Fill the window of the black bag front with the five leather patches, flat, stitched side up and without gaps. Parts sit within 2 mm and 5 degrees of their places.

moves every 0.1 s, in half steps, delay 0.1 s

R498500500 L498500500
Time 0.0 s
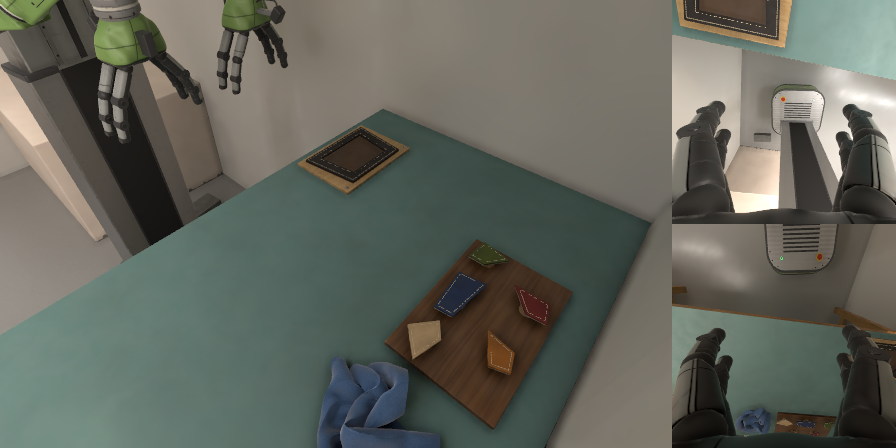C545 R424580393500600500554500584126t518426647i518574647m482574647r482426647e356545415 L457585445500600500446500416126t518574647i518426647m482426647r482574647e407545498

B502499499
B508497497
L500498500 B517494494
R502500498 B525492490
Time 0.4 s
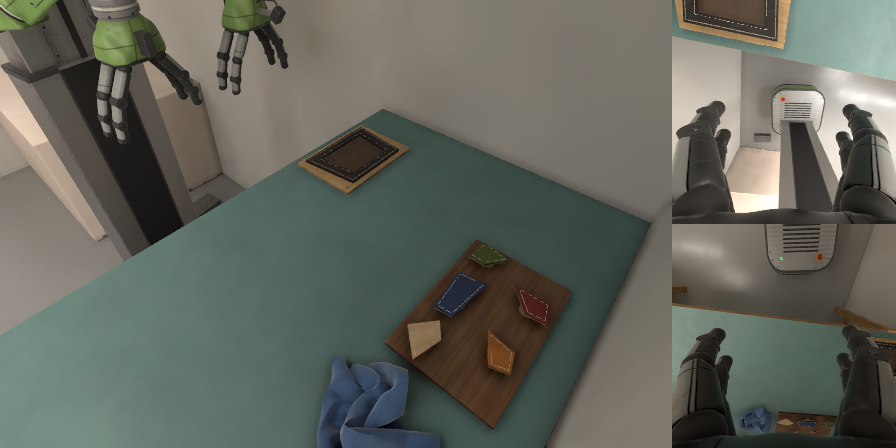C545 R425580391500600500555500583126t518426647i518574647m482574647r482426647e357545412 L458585442500600499445500417126t518574647i518426647m482426647r482574647e409545495

B533489487
B540486484
R503502494 B547483481
B553481479
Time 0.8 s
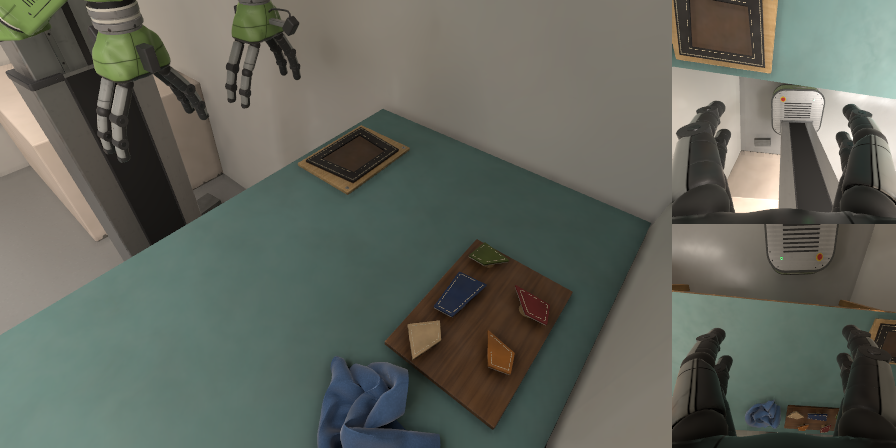C545 R432580375500600500559500581126t518426647i518574647m482574647r482426647e365545399 L468585424500600500441500419126t518574647i518426647m482426647r482574647e420545480

B557480478
B559479476
B562477475
B564477475
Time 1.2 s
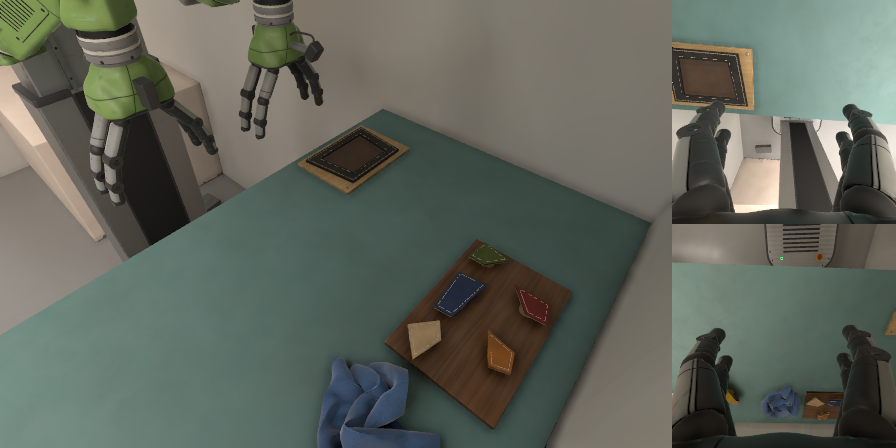C545 R441580349500600500564500577126t518426647i518574647m482574647r482426647e376545379 L480585397500600500436500423126t518574647i518426647m482426647r482574647e436545456

B564477475
B561478475
B558479476
B554481478
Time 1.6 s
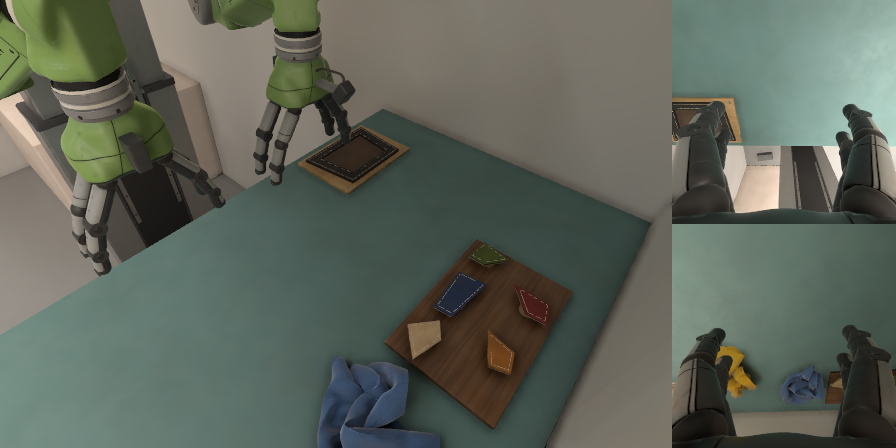C545 R449580321500600500569500572126t518426647i518574647m482574647r482426647e385545356 L491585366500600500431500428126t518574647i518426647m482426647r482574647e451545429

B550482480
B544484483
B538487485
B531490488
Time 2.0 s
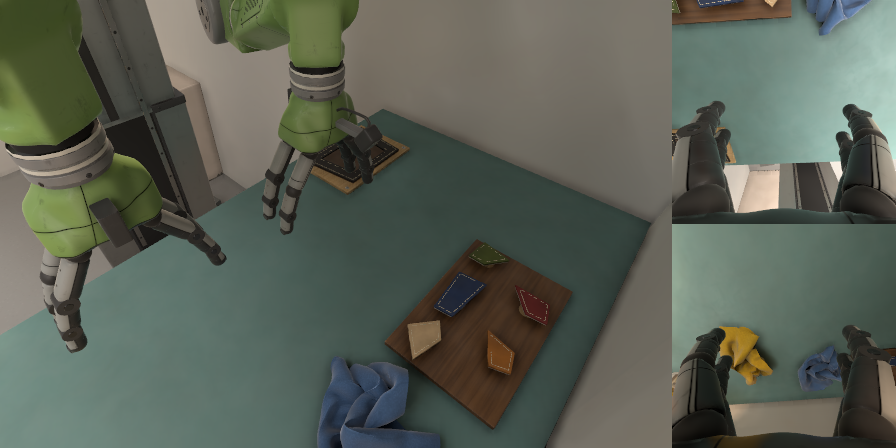C545 R453580301500600500573500568126t518426647i518574647m482574647r482426647e391545340 L497585344500600500427500432126t518574647i518426647m482426647r482574647e461545409

B523492491
B513495495
hold
hold
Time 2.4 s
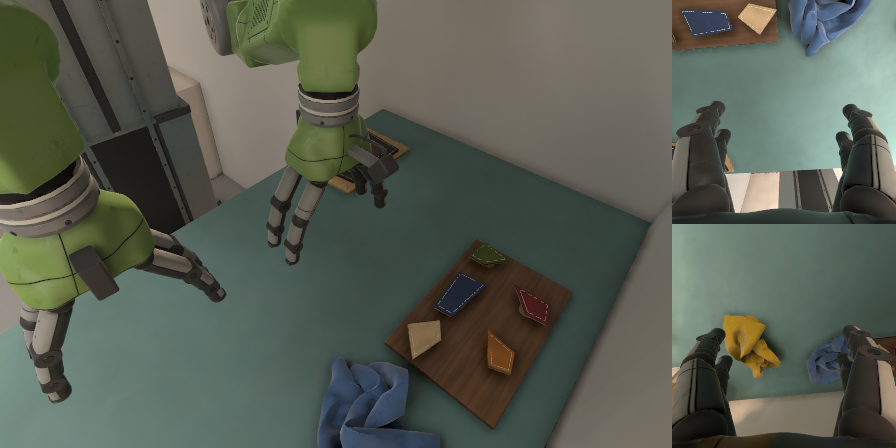C545 R454580294500600500574500567126t518426647i518574647m482574647r482426647e393545334 L499585335500600500426500433126t518574647i518426647m482426647r482574647e464545401

hold
hold
hold
hold
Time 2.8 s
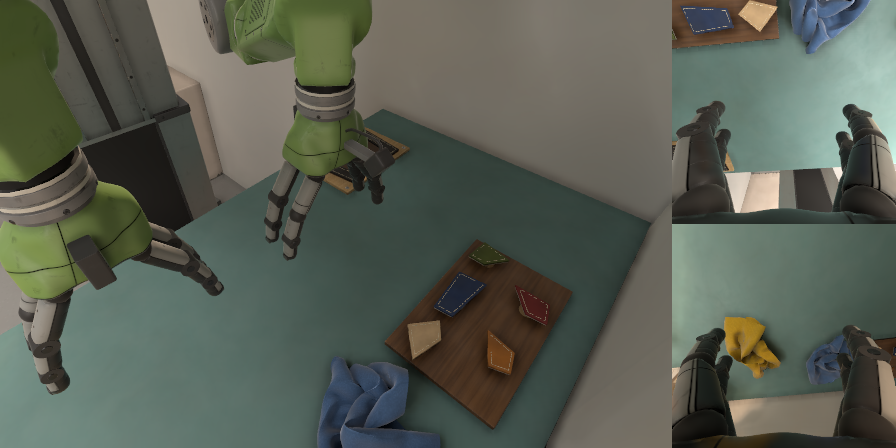C545 R454580296500600500574500567126t518426647i518574647m482574647r482426647e393545334 L499585337500600500426500433126t518574647i518426647m482426647r482574647e464545401

hold
hold
hold
hold
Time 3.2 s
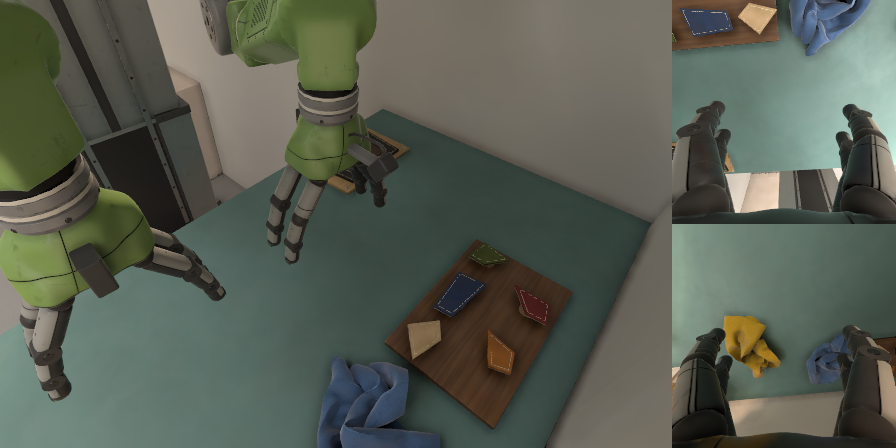C545 R454580295500600500574500567126t518426647i518574647m482574647r482426647e393545334 L499585336500600500426500433126t518574647i518426647m482426647r482574647e464545401

hold
hold
hold
hold
